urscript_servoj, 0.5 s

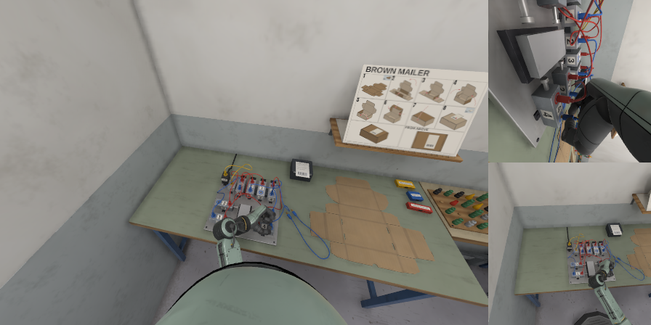R joints -21 -10 117 -59 -85 4, 465 -78 69, -9 -79 -61, 99 -13 2, 0, tips 22 42 128, 24 70 130, 8 52 85, -13 49 75. Torso joints 713. Base. Head 7 46. Camera 110 9 835, 69 8 -72, 11 -99 0
servoj([-0.3639, -0.1819, 2.0399, -1.0218, -1.4754, 0.0643])
rq_move(255)
set_thumb([0.022, 0.042, 0.128])
set_index([0.024, 0.070, 0.130])
set_middle([0.008, 0.052, 0.085])
set_ring([-0.013, 0.049, 0.075])
set_torso([0.713])
set_base([0.000, 0.000, 0.0000])
set_head([0.1152, 0.8014])

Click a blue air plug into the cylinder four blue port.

servoj([-0.3164, -0.2014, 2.1409, -0.9550, -1.4543, 0.0137])
rq_move(239)
set_thumb([0.023, 0.037, 0.129])
set_index([0.024, 0.075, 0.131])
set_middle([0.008, 0.052, 0.089])
set_ring([-0.014, 0.049, 0.080])
set_base([0.000, 0.000, -0.0001])
